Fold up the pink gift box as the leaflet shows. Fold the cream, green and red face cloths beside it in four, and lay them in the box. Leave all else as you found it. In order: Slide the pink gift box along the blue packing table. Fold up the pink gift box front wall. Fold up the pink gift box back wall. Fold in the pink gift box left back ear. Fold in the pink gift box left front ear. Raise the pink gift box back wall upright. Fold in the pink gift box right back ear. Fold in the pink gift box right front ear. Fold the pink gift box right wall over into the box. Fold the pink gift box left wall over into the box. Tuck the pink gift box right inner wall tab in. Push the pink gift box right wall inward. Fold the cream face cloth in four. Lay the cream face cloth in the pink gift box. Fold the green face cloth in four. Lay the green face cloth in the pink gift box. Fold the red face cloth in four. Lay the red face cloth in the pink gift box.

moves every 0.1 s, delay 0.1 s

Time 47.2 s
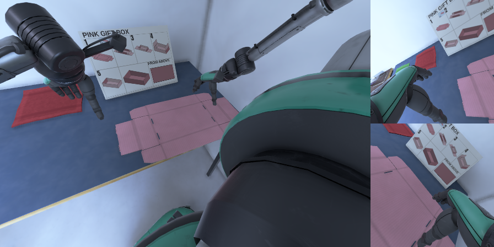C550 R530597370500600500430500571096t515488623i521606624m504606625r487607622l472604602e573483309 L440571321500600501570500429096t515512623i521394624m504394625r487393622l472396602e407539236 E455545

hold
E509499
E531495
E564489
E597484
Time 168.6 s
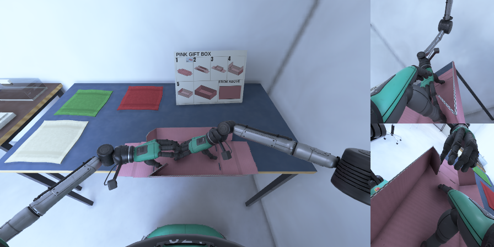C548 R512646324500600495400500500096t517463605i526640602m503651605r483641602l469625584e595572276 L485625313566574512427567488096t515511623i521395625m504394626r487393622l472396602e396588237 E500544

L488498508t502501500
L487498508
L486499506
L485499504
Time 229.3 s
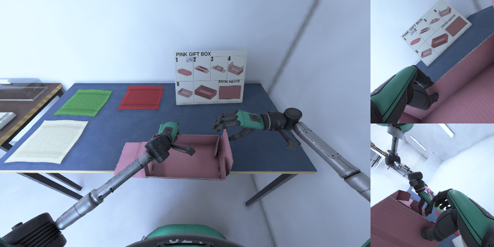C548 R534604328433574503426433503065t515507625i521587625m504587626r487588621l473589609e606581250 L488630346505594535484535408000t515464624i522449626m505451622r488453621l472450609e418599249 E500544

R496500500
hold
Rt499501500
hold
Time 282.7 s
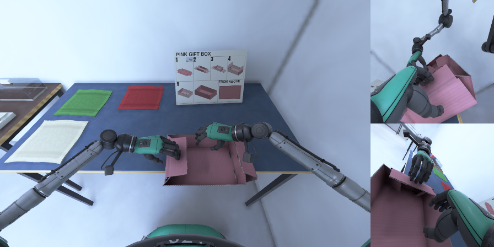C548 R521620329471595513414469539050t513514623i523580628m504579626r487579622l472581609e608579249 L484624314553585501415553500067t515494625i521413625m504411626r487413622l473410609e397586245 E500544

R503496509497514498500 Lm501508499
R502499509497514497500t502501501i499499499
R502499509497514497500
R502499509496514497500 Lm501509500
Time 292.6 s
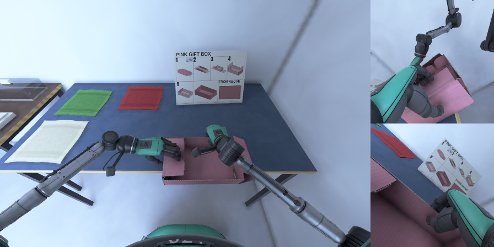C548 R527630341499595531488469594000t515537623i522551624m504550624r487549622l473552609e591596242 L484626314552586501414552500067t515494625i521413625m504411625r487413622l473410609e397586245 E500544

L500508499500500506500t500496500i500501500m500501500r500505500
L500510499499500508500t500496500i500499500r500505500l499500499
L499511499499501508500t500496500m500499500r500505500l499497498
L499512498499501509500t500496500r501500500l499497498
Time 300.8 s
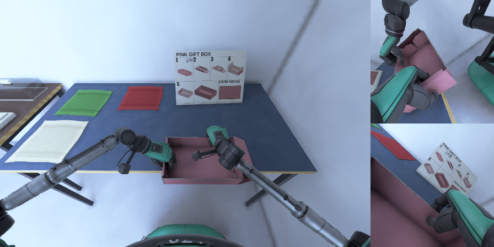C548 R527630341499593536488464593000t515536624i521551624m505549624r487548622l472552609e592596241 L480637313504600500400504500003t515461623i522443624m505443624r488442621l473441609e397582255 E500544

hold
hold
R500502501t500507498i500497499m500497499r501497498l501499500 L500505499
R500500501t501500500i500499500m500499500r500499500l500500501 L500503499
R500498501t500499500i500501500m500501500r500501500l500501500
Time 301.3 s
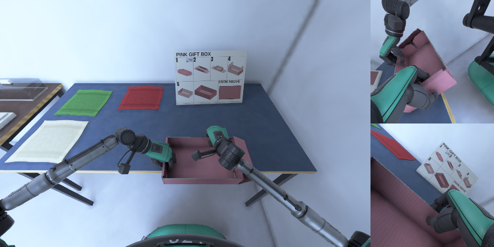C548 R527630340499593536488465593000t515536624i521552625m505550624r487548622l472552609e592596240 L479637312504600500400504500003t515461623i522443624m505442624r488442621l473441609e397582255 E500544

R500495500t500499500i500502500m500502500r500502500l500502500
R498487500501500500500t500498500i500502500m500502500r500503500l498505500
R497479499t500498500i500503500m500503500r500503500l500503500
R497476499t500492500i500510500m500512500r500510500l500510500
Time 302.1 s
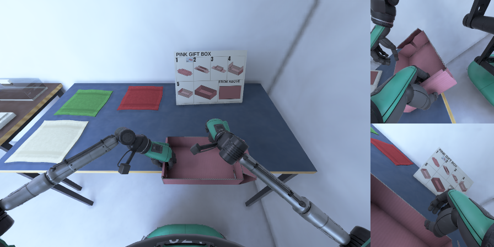C548 R526619340499593536488464593023t515527624i521565625m504565625r488566622l472566609e592595242 L479637312504600500400504500003t515461623i522443624m505442624r488442621l473441609e397582255 E500544

Ri500501500
R499500500500499500500t500504500i500499500m500497500r500496500l500496500 Lt504474488i498515494r500503499l500502499
R495499500499494500500i500497501m500495500r500495500l500495500
R490498499498488500500t500504501m500495500r500494500l500494500
R488498499497486500500t499503500i500495500m500495500r500494500l500494500
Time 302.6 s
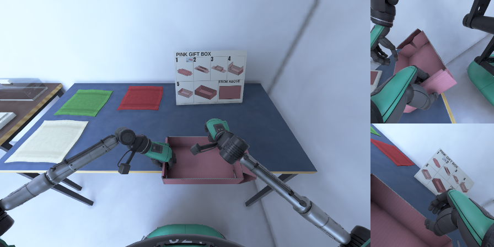C548 R524619340497593535483465592018t516530624i521564626m504563625r488563622l473564610e594594244 L479637312504600500400504500003t515461623i520443624m505443624r488442621l472442609e397582255 E500544

R487498499497486500500t499504500i500493500m500495500r500494500l500494500
R487497498497485500500t500505500i500494500m500495500r500494500l500494500
R487497499498485499500i500494500m500495500r500494500l500494500 Lt503475489r501504499
R487497499498485500500t500505500i500493500m500495500r500494500e509487515
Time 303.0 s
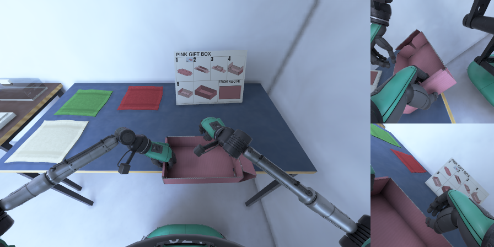C548 R518618339491595530463469587006t515535624i521557626m504557626r488556622l472557610e597590249 L479637312504600500400504500003t515461623i520443624m505443624r488442621l472442608e397582255 E500544

R487498499497485500500t500505500m500495500
R487498499497485500500t500505500i500496499
R487497499497486500500t500502500i500497499m500499500
R487497499497486500500t501509497i499495498m500497499 L499503500
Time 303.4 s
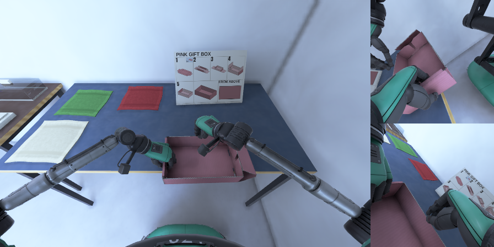C548 R513617338486596525446471579000t515540625i521551626m504551626r488551622l473553610e599586254 L479637312504600500400504500003t515462623i520443624m505443624r488443621l473443608e397582255 E500544

R487497499498485500500t500505498i500499499m500498499
R487497499498485500500
R486498499497485500500
R484499499498485500500t501505499
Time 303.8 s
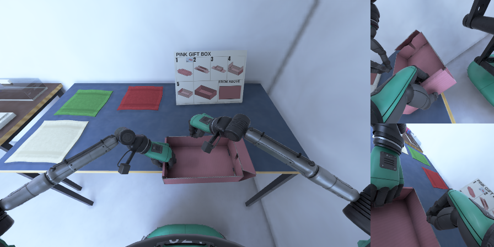C548 R506616337482597518428475565000t514539624i521549625m504549625r488551622l473553610e599581262 L479637312504600500400504500003t515462623i520443624m505443624r488443621l473443608e396582255 E500544

R483500499499485500500 Lr500504498
R482501499500486500500
R481502499500486500500t501504499
R481502499500485500500i500501500
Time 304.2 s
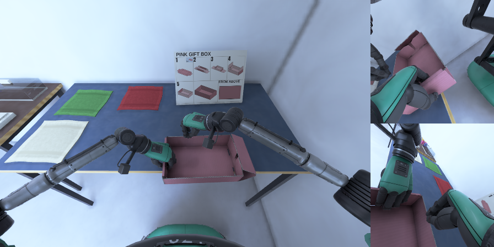C548 R499616336479597512416476548000t514539625i521548625m504549625r488551622l473553610e595579269 L479637312504600500400504500003t515462623i520443624m505443624r488443620l473443608e396582255 E500544

R482501500500485500500
R482501500500485500500t501503499
R481502500500485500500
R481502500500485500500
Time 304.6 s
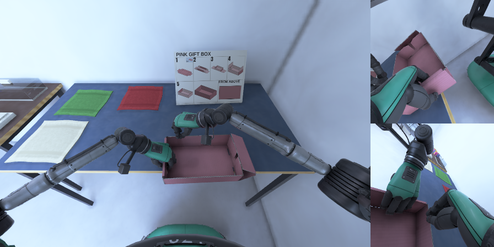C548 R491617336477597507407476528000t514539625i521548625m504549625r488551622l473553610e588579275 L479637312504600500400504500003t515461623i520443624m505443624r488443620l473443608e396582255 E500544

R481501499500485500500t501504498
R481501499500485500500
R483501500500487501500t501505498
R489501500500492500500
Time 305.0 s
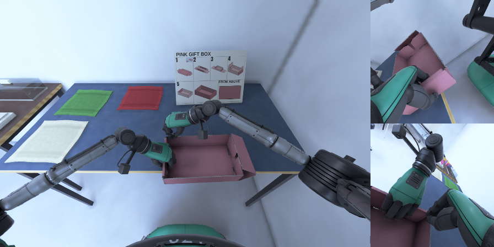C548 R483618335476597502403476507000t514539624i521548625m504549625r488551622l473553610e579579280 L479637312504600500400504500003t515461623i520443625m505443624r488443620l473443608e397582255 E500544

R496500500500497500500
Lt502475489r500505498
hold
R500501500
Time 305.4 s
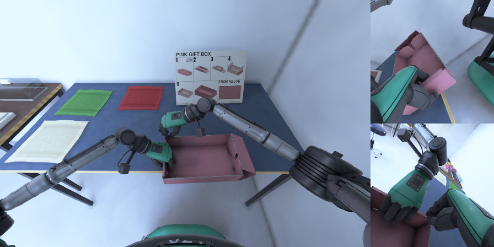C548 R481618335476597501403476502000t514539624i521548625m504549625r488551622l473553610e578579281 L479637312504600500400504500003t515462623i520443624m505443624r488443620l473443608e397582255 E500544

R498505499 L499504500
R497508499
R498507499
R499505500 L499505500
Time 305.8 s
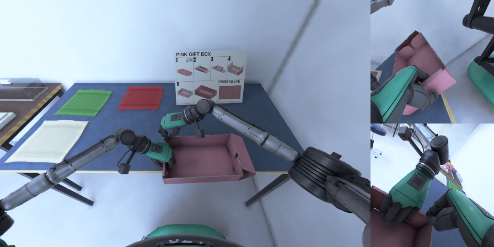C548 R480620335476597501403476503000t514539624i521548625m504549625r488551622l473553610e577580281 L479637312504600500400504500003t515461623i520443625m505443624r487444620l473443608e397582255 E500544

R500503500
R500503500
R500503501i501501500 L499506500
R500504501t500504499 Lt502476489m500507497r501506497
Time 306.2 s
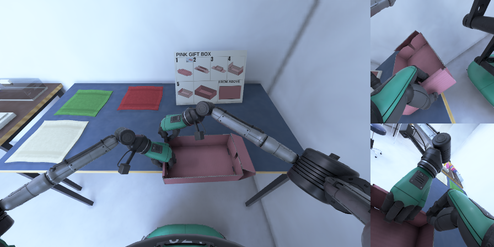C548 R480621334476597501403476503000t514539624i521548625m504549625r488551622l473553610e577580280 L479637312504600500400504500003t515461623i520443624m505443624r487444620l473443608e397582255 E500544

R500503501
R500504501i500502500
R500505501i500502500 L499507500
R500506500i500502500
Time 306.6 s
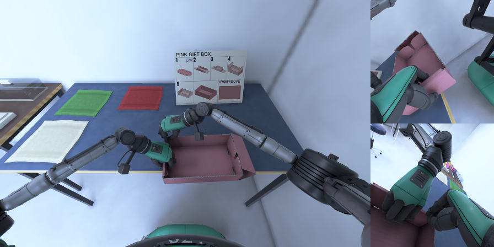C548 R480622335475597501403475503000t514539624i522548625m504549624r488551622l473553610e577580280 L479637312504600500400504500003t515462623i520443624m504443624r488444620l473443608e397582255 E500544

hold
hold
hold
R500507501 Lt500479492i501513495m500505498r501505497l500499501
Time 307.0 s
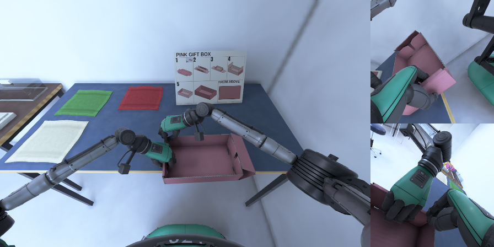C548 R480622335475597501403475503000t514539624i521548625m504548624r488551622l473553610e577580280 L479637312504600500400504500003t515462623i520443624m504443624r488444620l473443608e397582255 E500544

R500508501 Lt500482493i501512495m500504498r501504498
R500509501 Lt500483494i501510496m500504499
R499510501 Lt500484494i500508497m500503499r500503498l500501500
R499511501 L499507500t500485494
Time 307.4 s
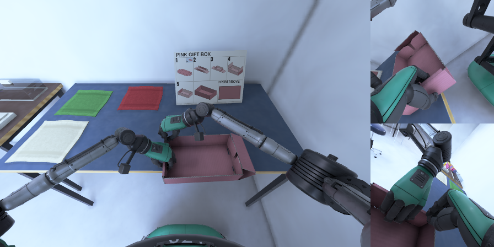C548 R479622335475597501403475503000t514539624i521547625m504548624r488551622l473553610e576581281 L479637313504600500400504500004t515462623i522443624m504443624r488444620l473442609e396582255 E500544

R499512500 Lt500485495i499507498r500502499
Lt500486495m500502499l500501500
Ri501504500
hold
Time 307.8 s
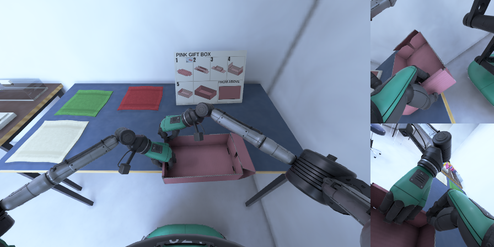C548 R479622335474597501403474503000t514539624i521547624m504548624r488551622l473553610e576581281 L479637313504600500400504500004t515462623i522443625m504443624r488443620l473443609e396582256 E500544

hold
R500504500t500501499i501508502m500505502r499504500l499503501 L499504500
R501496500t500486501i503523505m499519504r499516502l496514503 L499502500
R500488500t500470501i502536503m499529503r500527501l498528501e504493504 L500501500
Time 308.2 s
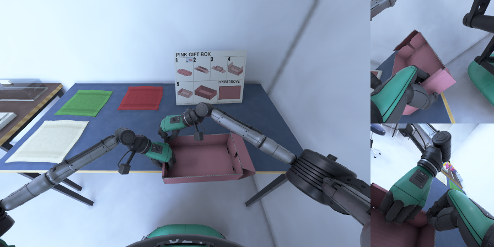C548 R480622335475597501403475503000t514538624i522549625m504550625r487553622l472555610e577580280 L479637312504600500400504500004t515462623i522442625m504443624r488443620l473443609e396582255 E500544

R501482501500500501500t500468500i501538500m500529501r500527500l501529499e506492504
R511486501500499506500i498521498m501517499r501517499l502520497 L500502500
R522495501499498512500t501491499i498510497m501512498r501511499l502510498
R527500502499498515500i499502498r500507499 Li499509496m500504499l500501500
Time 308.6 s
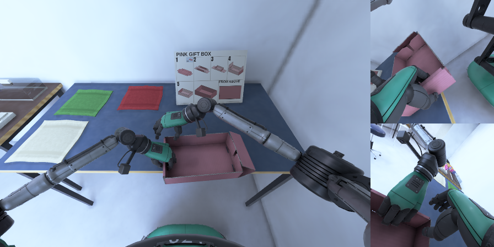C548 R483616335470595500405470502064t514506625i522587627m504582626r487582623l471587610e582580278 L480637312504600500400504500004t515462623i522442625m504442624r488444620l473444609e397582255 E500544

R527500502500498515500t501500500
R527500502500497515500
R527501502499497515500
R526501502499497515500t500501500i499499499
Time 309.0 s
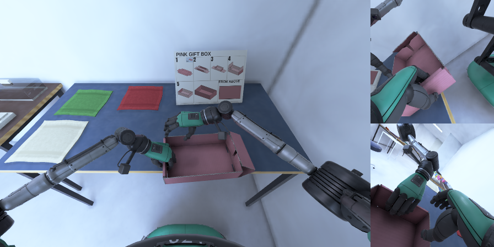C548 R492616335452588499412452499068t515505624i522588626m504587625r487588622l472588610e585583272 L479637312504600500400504500004t515462623i521442625m503443624r488444620l473444609e397582255 E500544

R524501502500498514500
R515500501500499509500 Li500509497m500503499l500501500
hold
R500500500
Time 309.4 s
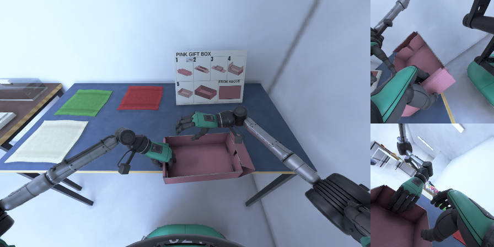C548 R501615336436577497423436497066t515506624i521587625m504587625r487588622l472588610e586587267 L479637312504600500400504500004t515462623i521442625m503443624r488444620l473445609e396582255 E500544

hold
Lt500490497i499507498m501502499r500501499
L500501500t500496499i500502499m500501500
L501501500t500501500i500499500m500499500r500499500l500499500
L501501500t500501500r500498500l500498500
L502501500t500501500i500498500m500498500r500497500l500497500
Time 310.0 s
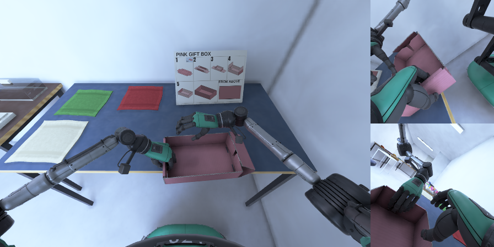C548 R501616336436577497423436497066t515506624i521587625m504587625r487588622l472588610e586587267 L480637312504600500400504500007t516464624i522441625m503442624r488443619l473444609e397582255 E500544

R500500500 L503500500t500502500i500497500m500497500r500497500l500497500
L504499500t500506500i500494500m500493500r500494501l500493500
L503499500t500512500i500491500m500490500r500490502l498486500
L502499500t500511500i499492500m500491501r500491502l499488500
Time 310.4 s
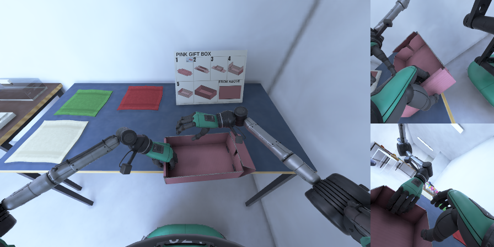C548 R501616336436577497423436497066t515506624i521587625m504587625r487588622l472588610e586587267 L481637312504600499400504500017t516468624i522436625m503437624r488438620l473438609e397583255 E500544

L501500500t500506501r500494501l500492500
hold
hold
Lm501500500r500499500
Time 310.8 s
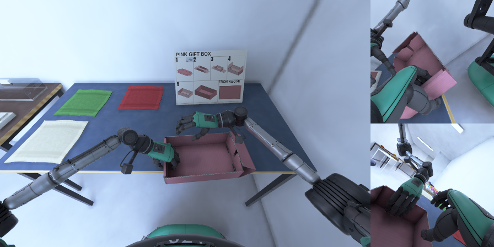C548 R501616336436577497423436497066t515506624i521587625m504587625r487588622l472588610e586587267 L481637312504600500400504500032t515477625i521430625m503430625r488430621l472428609e398583255 E500544

R503499499500500501500
R516495497500499502500
R531491494500499502500e519494491
R538489492500498503500e523492489
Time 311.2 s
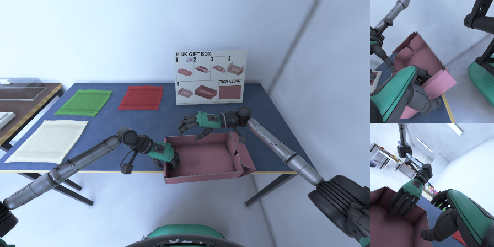C548 R507614335435576496425434496066t515506624i521587625m504587625r487588622l472588610e590586265 L481637312504600500400504500032t515477625i521430625m504430625r488429621l472428609e398583255 E500544

R539488491500498503500
R539488491499498503500
R538488492499498503500
R538489492499498503500
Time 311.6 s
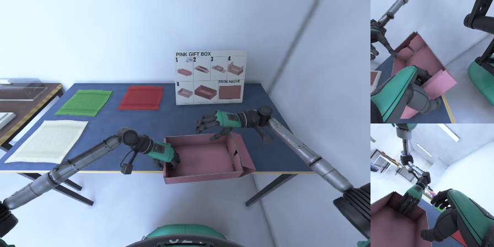C548 R524608331431572495428431495066t515506624i521587625m504587625r487588622l472588610e599583260 L481637312504600500400504500032t515477625i521430625m504430625r488429621l472428609e398583255 E500544

R538490492500498503500
R536495492500499503500
R534500491499500503500e513493490
R532502491499500503500
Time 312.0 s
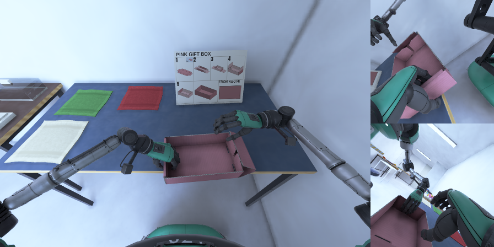C548 R537606328428569494431428494066t515506624i521587625m504587625r487588622l472588610e603581256 L481637312504600500400504500032t515477625i521430625m504430625r488429621l472428609e398583255 E500544

R532502492
R532503492500499502500
R532503492500499503500
R532502492499500503500
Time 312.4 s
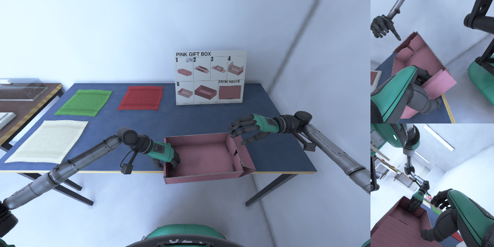C548 R553607324425566493434425494066t515506624i521587625m504587625r487588622l472588610e608578252 L481637312504600500400504500032t515477625i521430625m504430625r488429621l472428609e398583255 E500544

R531504492499500503500
R526512494
R520521496500499502500e496501506
R516524497500499502500
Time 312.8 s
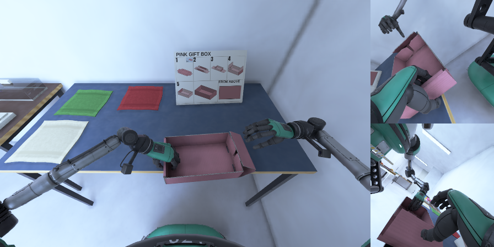C548 R564612321423563493437422494066t515506624i521587625m504587625r487588622l472588610e608578252 L481637312504600500400504500032t515477625i521430625m504430625r488429621l472428609e398583255 E500544

R513525497499500502500
R501528498
R488529498500500500500
R481519498
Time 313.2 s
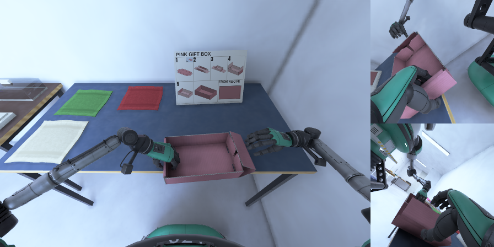C548 R566622320421561493439421495066t515506624i521587625m504587625r487588622l472588610e605580254 L481637312504600500400504500032t515477625i521430625m504430625r488429621l472428609e397583255 E500544

R481508498500500499500
R482502499500500498500
R483502498500500498500
R486501498500500498500
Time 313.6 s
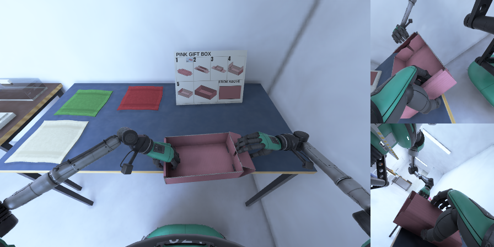C548 R557626320423563492437422495066t515506624i521587625m504587625r487588622l472588610e602584253 L481637312504600500400504500032t515477625i521430625m504430625r488429621l472428609e398583255 E500544

R489499499501500497500
R491499500501500496500
R491499499500500496500e506496497
R491499499500500496500t501501500
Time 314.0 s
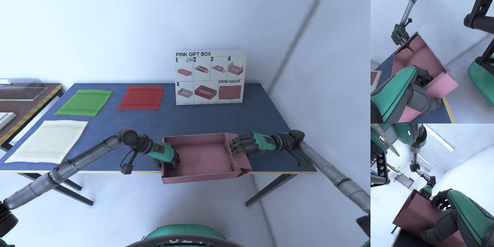C548 R554626319425566493434425494067t515505624i521587625m504587625r487588622l472588610e603584251 L481637312504600500400504500032t515477625i521430625m504430625r488429621l472428609e398583255 E500544

R492499499501500496500
R492500499501500496500 Lt499499499
R492500499500500495500t500502500
R493499499500500494500
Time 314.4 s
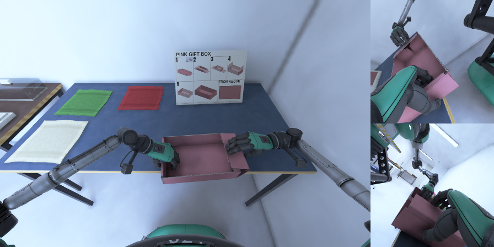C548 R550626319431572493428430494067t515505624i521587625m504587625r487588622l472588610e605582250 L481637312504600500400504500033t515478624i521430625m504430625r488429621l472428609e398583255 E500544

R493500499501500494500
R493500499501500494500t500502500
R493500499501501494500 Lt500497500
R494500500501501493500
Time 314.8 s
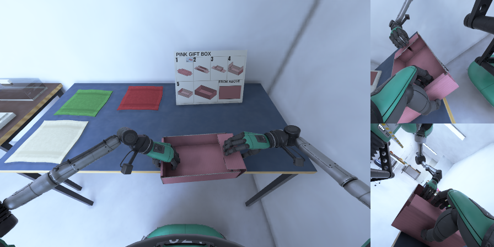C548 R547626319438578494422438493067t515506624i521587625m504587625r487588622l472588610e607581248 L481637312504600500400504500034t515479624i521430625m504430625r488429621l472428609e398583255 E500544

R495501500501500491500 Lt500496500
R495501500501500491500
R495501500501500492500t500503500 Lt501496499
R497501500500500495500 Lt501495499
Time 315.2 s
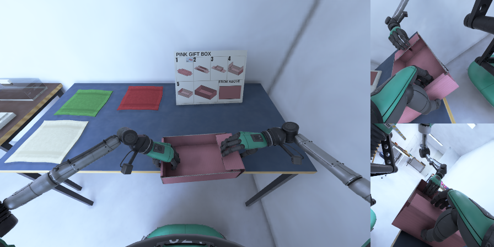C548 R546627319449586495415448493066t515506624i521587625m504587625r487588622l472588610e609579248 L481637312504600500400504500033t515478625i521430625m504430625r488429621l472428609e398583255 E500544

R499500500
hold
hold
hold
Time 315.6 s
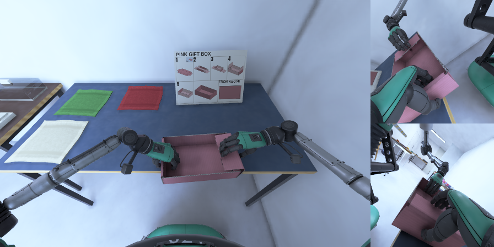C548 R546627319450587495414450493066t515506624i521587625m504587625r487588622l472588610e609578248 L481637312504600500400504500032t515477624i521430625m504430625r488429621l472428609e398583255 E500544

R495501499500500499500t500502500i500493500m500494500r500495500l500497500
R491502499500500498500t500501500i500489500m500489500r500489500l500491500
R492504499500500496500t500505500i500499500m500501500r500494500l500497499 Lt500495499
R496506499501500494500t500511500i500501500m500503500l500500498
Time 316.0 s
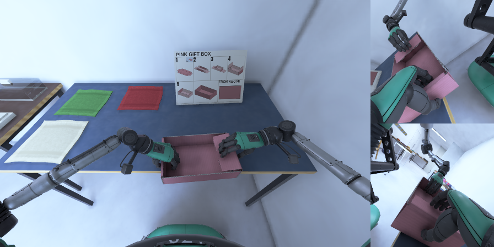C548 R544628318453588495412453493059t515506624i521580625m504580625r487580622l473580610e609579249 L481637312504600500400504500032t515477624i521430625m504430625r488429621l472428609e398583255 E500544

R499506500501500492500t501509500m500505500
R499506500501500492500
R499506500501500493500
R500507499500500495500 Lt499495499
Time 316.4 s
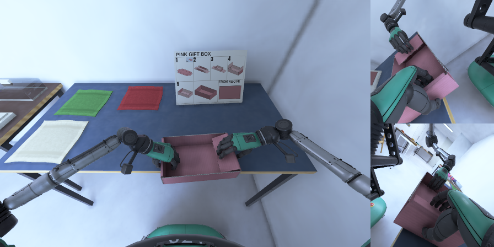C548 R544631319464593497407464492058t515511624i521582625m504585625r487581622l473583609e610577249 L481637312504600500400504500032t515477624i521430625m504430625r488429621l472428609e398583255 E500544

R501506500500500496500t500508500i500496500m500496500r500497500l500497500
R502506500500500495500l500496500 Lt499495499
R501505500501500494500i500495500m500496500r500496500l500496500
R501505500501500494500t500507500i500495500m500497500r500497500l500497500
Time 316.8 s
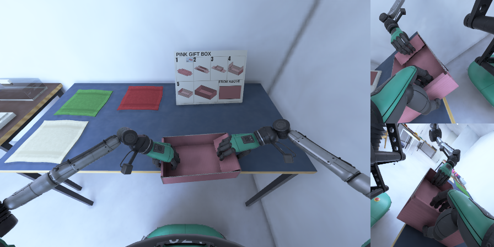C548 R545633319471596497405471492050t515515624i521579625m504581625r487578622l473579609e610577250 L481637312504600500400504500032t515477624i521430625m504430625r488429621l472428609e398583255 E500544

Rt500508500i500495500m500497500r500497500l500497500
R500501500500500499500t500509499i500495499m500496499r500497500l500497500 Lt500494500
Rt500510498i500494499m500496499r500496500l500497500
Rt501512498i500494499m500496499l500497500
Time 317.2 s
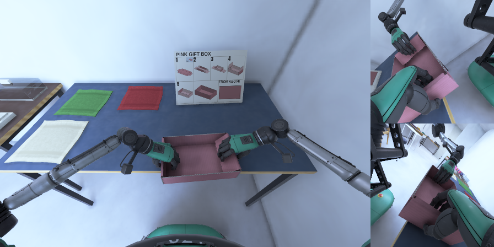C548 R545634319474597497404474492042t515519624i521574625m504577625r487574622l473576609e610576250 L481637312504600500400504500032t514477625i521430625m504430625r488429621l472428609e398583255 E500544

Rt501513498i500495500m500497500 Lt501494499
Rt500510499i500497500r500498500
Rt500506499i500499500
Rt500505499i500501500m500501500
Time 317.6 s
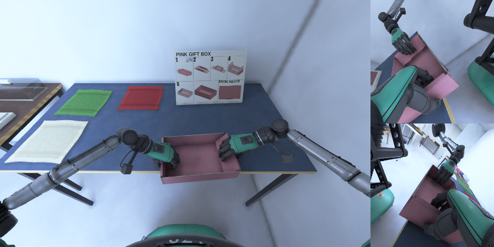C548 R545634319474597497404474492038t515520624i521572625m504574625r487571622l473574609e610576250 L481637312504600500400504499032t515477625i521430625m504430625r488429621l472428609e397583255 E500544

R499501500500500499500t501512498i500497500m500499500
R500503500500500496500t502518497i500493499m500498500 Lt500493498
R500504500501500495500t502520496i500491499m500495500r501496499l500498500
R500505499501500495500t501520495i500490498m500494499l500496500
R500504499500500495500t501519495i499491498m500494499r500497499l500495500
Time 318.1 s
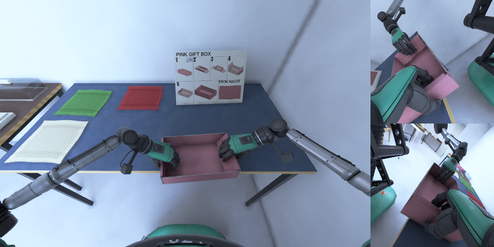C548 R546635319480598498402480492027t516527623i521567625m504571625r488569621l473573609e611576251 L481637312504600500400504499034t515479625i521430625m504430625r488429621l472428609e397583255 E500544

R500503499500499496500t501518495i499491498m500495499r500498500l500495500
R499503500500499496500t502517495i500492498m500496499e501496504 Lt500490498
R499503500500500496500t502517495i500492498m500496500r500498500l500497500
R499502499500500496500t502517495i500493498m500496500r500498500l500497500 Lt500489498
